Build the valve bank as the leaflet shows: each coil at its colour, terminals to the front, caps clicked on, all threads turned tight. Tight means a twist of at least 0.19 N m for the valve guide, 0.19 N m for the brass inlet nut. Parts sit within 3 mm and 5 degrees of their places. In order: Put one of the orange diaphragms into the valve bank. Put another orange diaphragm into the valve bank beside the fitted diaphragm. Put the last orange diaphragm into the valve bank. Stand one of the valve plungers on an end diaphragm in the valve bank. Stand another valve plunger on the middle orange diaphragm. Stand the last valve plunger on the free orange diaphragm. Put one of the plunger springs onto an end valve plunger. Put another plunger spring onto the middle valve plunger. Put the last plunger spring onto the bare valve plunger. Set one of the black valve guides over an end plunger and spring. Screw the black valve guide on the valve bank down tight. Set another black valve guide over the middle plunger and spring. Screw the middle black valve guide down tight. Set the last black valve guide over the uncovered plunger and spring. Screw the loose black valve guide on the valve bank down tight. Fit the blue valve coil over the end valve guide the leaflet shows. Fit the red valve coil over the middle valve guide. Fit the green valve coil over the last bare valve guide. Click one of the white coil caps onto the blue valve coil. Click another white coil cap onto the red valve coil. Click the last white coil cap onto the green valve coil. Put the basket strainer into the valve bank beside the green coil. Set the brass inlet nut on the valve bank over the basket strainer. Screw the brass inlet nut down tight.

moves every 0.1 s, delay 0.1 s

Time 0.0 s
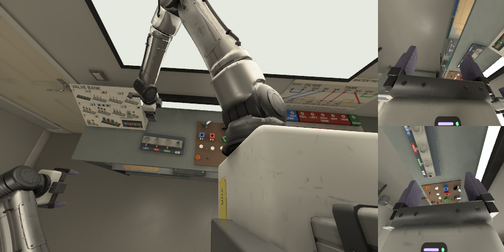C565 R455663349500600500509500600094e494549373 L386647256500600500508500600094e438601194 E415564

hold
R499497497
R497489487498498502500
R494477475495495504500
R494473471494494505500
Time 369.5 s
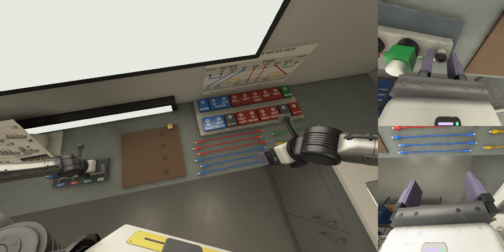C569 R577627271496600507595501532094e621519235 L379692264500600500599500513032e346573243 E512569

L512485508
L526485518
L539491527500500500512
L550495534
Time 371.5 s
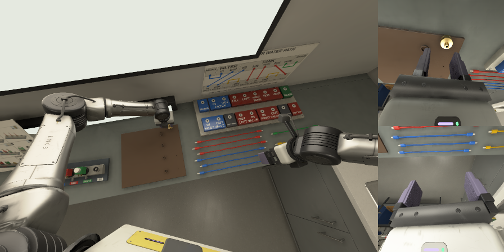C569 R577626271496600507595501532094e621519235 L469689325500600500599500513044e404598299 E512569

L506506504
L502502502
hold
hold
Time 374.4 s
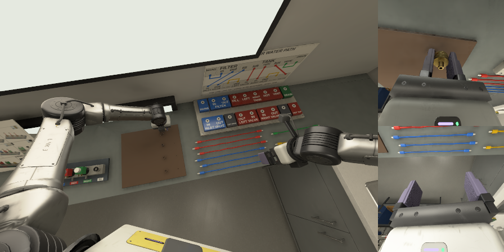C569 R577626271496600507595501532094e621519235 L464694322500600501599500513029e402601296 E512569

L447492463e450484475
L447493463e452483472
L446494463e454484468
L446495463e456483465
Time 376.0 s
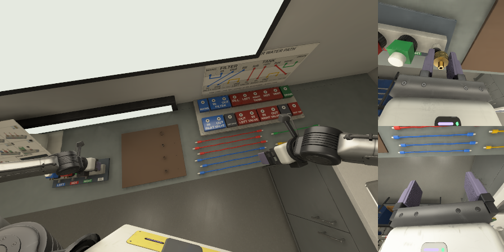C569 R577627271496600507595501532094e621519235 L381686265500600500599500513029e345571241 E512569

L495502497
hold
hold
hold
L500501500
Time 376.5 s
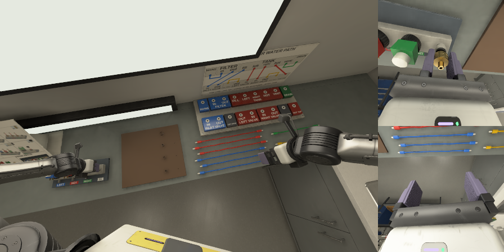C569 R577627271496600507595501532094e621519235 L379687264500600500599500513029e345570240 E512569

L500503500
L500504500
L500504501
L500504501
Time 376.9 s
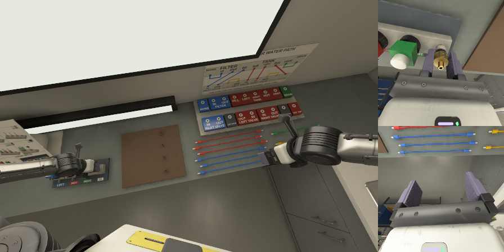C569 R577627271496600507595501532094e621519235 L379688264500600500599500513029e345571241 E512569

L500505500
L500505500
L500505500
L500504500
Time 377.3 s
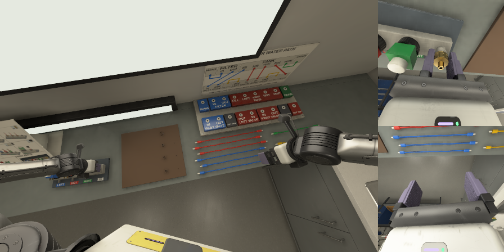C569 R577627271496600507595501532094e621519235 L379690264500600500599500513029e346572242 E512569

L500504500
L500504500
L500500500
hold
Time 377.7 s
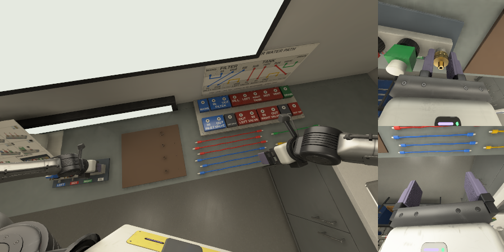C569 R577627271496600507595501532094e621519235 L379691264500600500599500513029e346573243 E512569

hold
hold
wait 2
L500500500500523500500
L500500500500546500500
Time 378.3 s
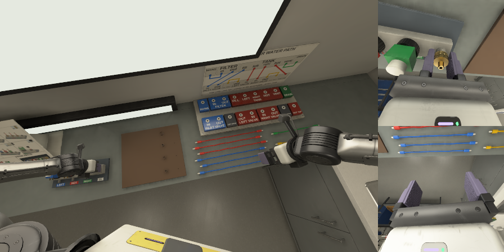C569 R577627271496600507595501532094e621519235 L379691264500600500599500511029e346573243 E512569

L500500500500557500500
L500500500500557500500
L500500500500558500500
L500500500500558500500
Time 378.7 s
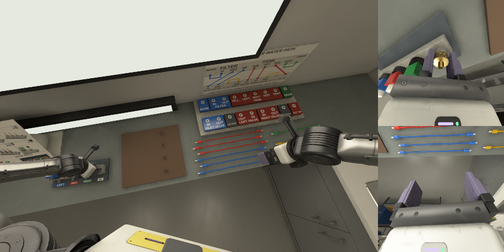C569 R577627271496600507595501532094e621519235 L379691264500600500577500436029e346573243 E512569

L499500500500558500500
L499500500500558500500
L499500501500558500500
L499500501500558500500
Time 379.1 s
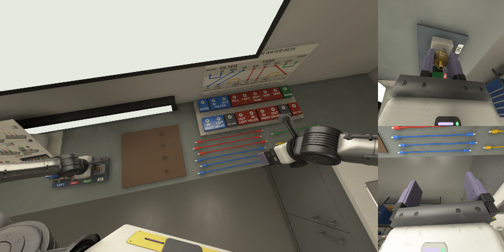C569 R577627271496600507595501532094e621519235 L379691264500600500506500400029e346573243 E512569

L499500501500558500500
L499500501500558500500
L499500501500558500500
L499500501500558500500
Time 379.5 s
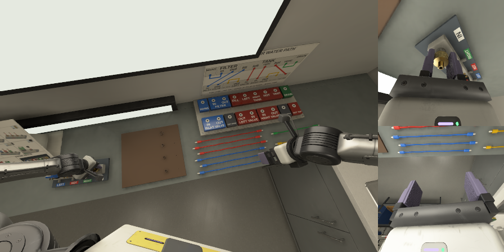C569 R577627270496600507595501532094e621519235 L379692264500600500431500428029e346573243 E512569

L499500501500558500500
L500500502500558500500
L500500502500558500500
L500501502500558500500
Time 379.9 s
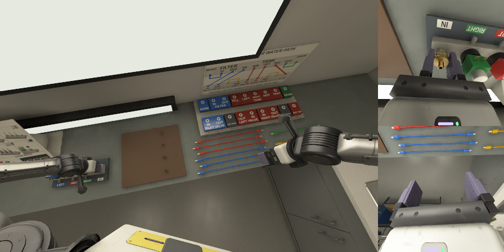C569 R577627271496600507595501532094e621519235 L379692264500600500400500491029e346573243 E512569

L500501502500558500500
L500501502500554500500
L500500502500535500500
L501500501500514500500
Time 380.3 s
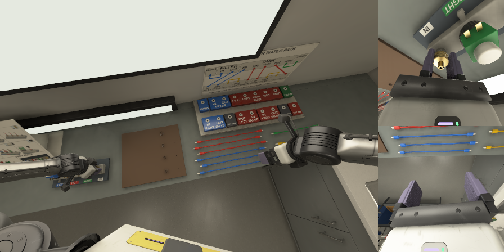C569 R577627271496600507595501532094e621519235 L379692264500600500430500571029e346574243 E512569

hold
hold
L501501501500500500510
L501501501500500500508
hold
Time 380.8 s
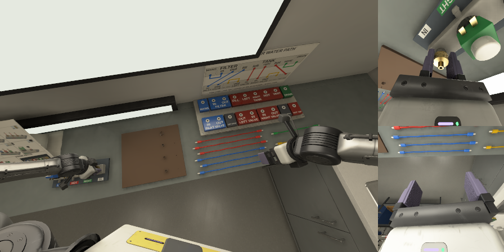C569 R577627271496600507595501532094e621519235 L379692264500600500434500575029e346574243 E512569

L500500501
L499499500500496500500
L499500500500477500500
L500500500500456500500
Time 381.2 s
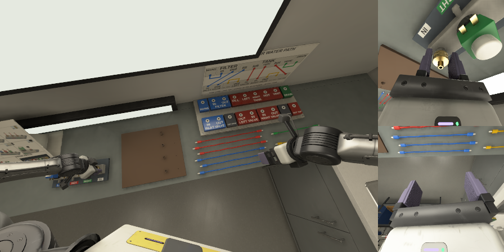C569 R577627271496600507595501532094e621519235 L379692264500600500432500574037e346574243 E512569

L500500500500445500500
L500500500501443500500
L500500499501442500500
L501500500500442500500
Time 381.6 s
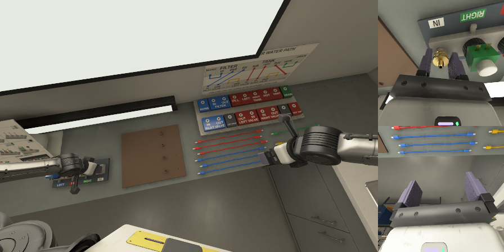C569 R577627271496600507595501532094e621519235 L379692264500600500401500513037e346574243 E512569

L500500500500442500500
L500500500500442500500
L500500499500442500500
L500500500500442500500
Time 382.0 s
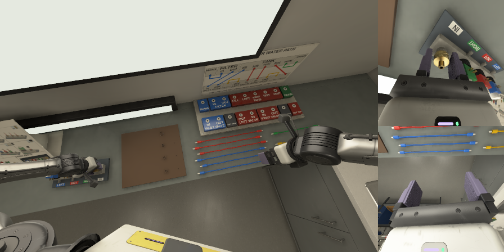C569 R577627271496600507595501532094e621519235 L379692264500600500417500445037e346574243 E512569

L500500501500442500500
L500500500500442500500
L500500500500442500500
L500500500500442500500
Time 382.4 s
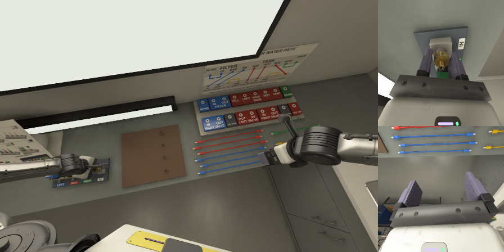C569 R577627271496600507595501532094e621519235 L379692264500600500494500400037e346574243 E512569

L500500500500442500500
L500500500500442500500
L500500500500442500500
L500500500500442500500
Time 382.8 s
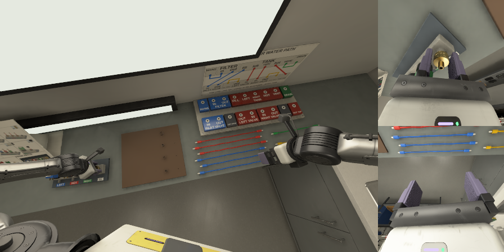C569 R577627271496600507595501532094e621519235 L379692264500600500569500428037e346574242 E512569

L500500500500442500500
L500500500500442500500
L500500500500442500500
L500500500500442500500
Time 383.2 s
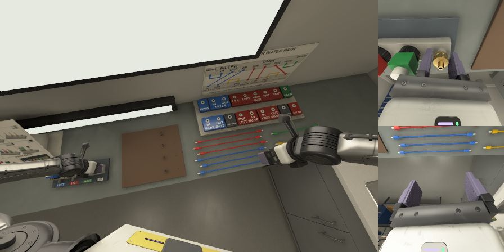C569 R577627271496600507595501532094e621519235 L379692264500600500600500502037e346574242 E512569

L500500500500442500500
L500500500500446500482
L500500500500465500500
hold
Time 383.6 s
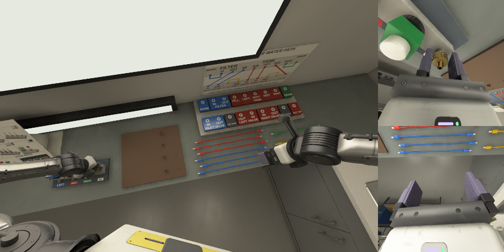C569 R577627271496600507595501532094e621519235 L379692264500600500567500574037e346574242 E512569

hold
hold
hold
L500500501501504500500
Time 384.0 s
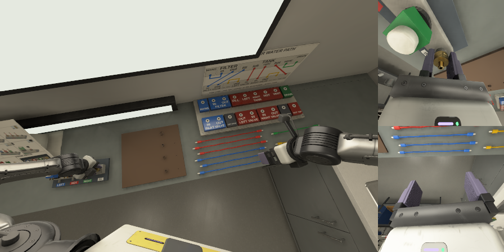C569 R577627271496600507595501532094e621519235 L379692264500600499558500582029e346574242 E512569

L500500501501522500500
L500500501500543500500
L500500501500555500500
L500500500500557500500
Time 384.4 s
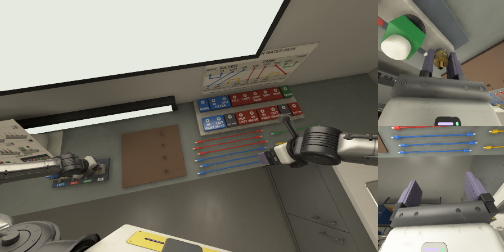C569 R577627271496600507595501532094e621519235 L379692264500600500579500561029e346574242 E512569

L500500500500557500500
L500500500500557500500
L500500500500557500500
L500500500500557500500
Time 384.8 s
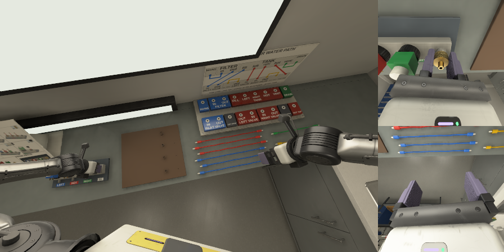C569 R577627271496600507595501532094e621519235 L379692264500600500599500484029e346574242 E512569

L500500500500557500500
L500500500500558500500
L500500501500557500500
L500500501500557500500
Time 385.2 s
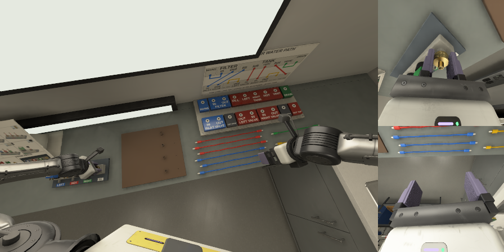C569 R577627271496600507595501532094e621519235 L379692264500600500556500417029e346574242 E512569

L500500501500557500500
L500500501500558500500
L500500501500558500500e500499502
L500500501500557500500
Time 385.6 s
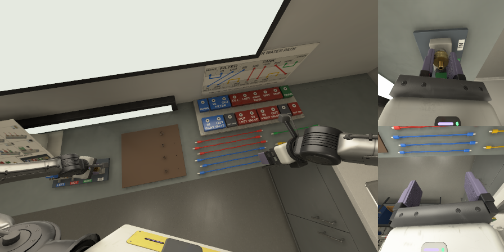C569 R577627271496600507595501532094e621519235 L379692264500600500478500402029e346574242 E512569

L500500501500557500500
L500500501500557500500
L500500501500557500500
L500500501500557500500
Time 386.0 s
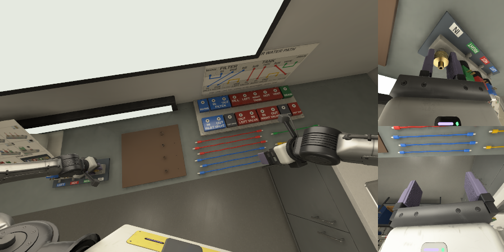C569 R577627271496600507595501532094e621519235 L379693264500600500414500448029e346575243 E512569

L500500501500557500500
L500500501500558500500
L500500501500558500500
L500500501500554500500
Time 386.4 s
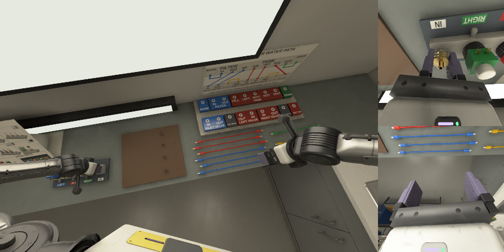C569 R577627271496600507595501532094e621519235 L379693264500600500401500517029e346575243 E512569

L500500501500534500500
L500499501501514500500
hold
hold
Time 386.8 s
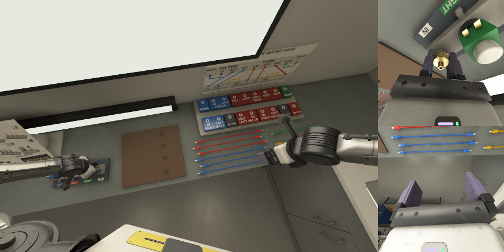C569 R577627271496600507595501532094e621519235 L379693264500600500429500571029e346575243 E512569

L500499501500500500510
L500499501500500500508
hold
hold
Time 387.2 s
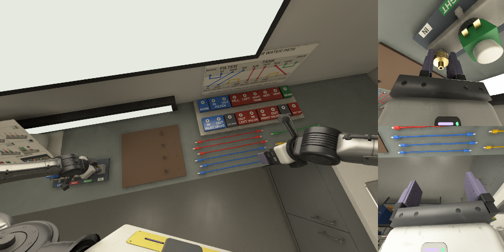C569 R577627271496600507595501532094e621519235 L379693264501600500430501571029e346575243 E512569

hold
hold
L500501500500496500500
L500501500500477500500
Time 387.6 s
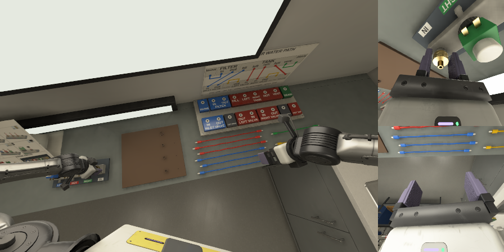C569 R577627271496600507595501532094e621519235 L379692264501600500430500571037e346574243 E512569

L500500500500457500500
L500500500500446500500
L500500500500443500500
L500500499500442500500
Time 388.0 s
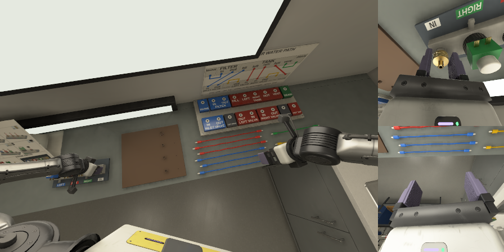C569 R577627271496600507595501532094e621519235 L379693264501600500407500538037e346575242 E512569

L500499500500443500500
L500500500499443500500
L500500500500443500500
L500500500500443500500
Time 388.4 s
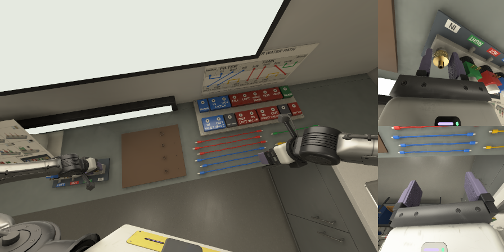C569 R577627271496600507595501532094e621519235 L379692264500600500414500450037e346575242 E512569

L500500500500443500500
L500500501500442500500
L500500500500443500500
L500500500500443500500
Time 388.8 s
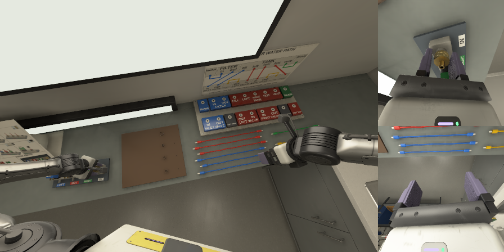C569 R577627271496600507595501532094e621519235 L379693264500600500478500402037e346575242 E512569

L500500500500443500500
L500500499500443500500
L500500500500443500500
L500500500500443500500
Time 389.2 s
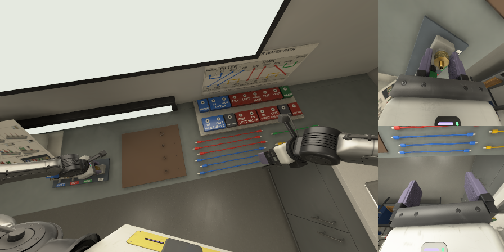C569 R577627271496600507595501532094e621519235 L379693264500600500555500416037e346575242 E512569

L500500500500443500500
L500500500500443500500
L500500500500442500500
L500500500500443500500
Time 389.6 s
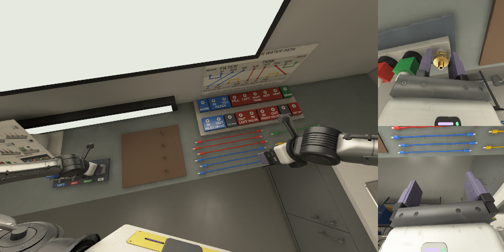C569 R577627271496600507595501532094e621519235 L379693264500600500599500483037e346575242 E512569

L500500500500443499500
L500500500500443500500
L500500500500443500500
L501500499500443500500
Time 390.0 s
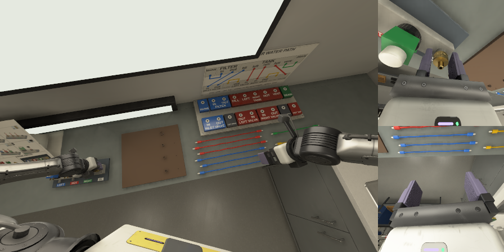C569 R577627271496600507595501532094e621519235 L379693265500600500580500560037e346575242 E512569

L500500500500443500500
L500500501500443500500
L500500500500447500500
L500500500500466500500
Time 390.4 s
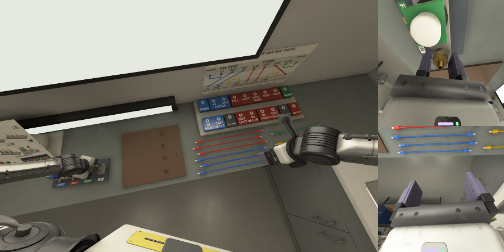C569 R577627271496600507595501532094e621519235 L379693264500600500512500599037e346575242 E512569

L500500500500486500500
hold
L500500499500500500482
hold
